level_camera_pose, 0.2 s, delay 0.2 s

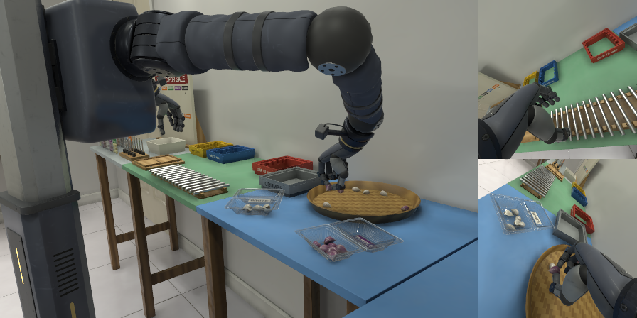R 220 293 898, 0 100 0, -37 0 93, 3, tips 18 33 107, 18 58 108, 6 44 68, -10 41 60, -21 40 54. L -245 167 1283, 0 100 0, -65 0 -76, 60, tips 15 -10 124, 21 -84 125, 4 -84 125, -12 -85 122, -27 -87 109. Camera 352, -1 22 98, 100 5 0
R555573475500600500463500593003t500500500i500500500m500500500r500500500l500500500 L439542571500600500435500424060t500500500i500500500m500500500r500500500l500500500

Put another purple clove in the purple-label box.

R547573451500600500467500594000t500503498i500497500m500501499l500500499
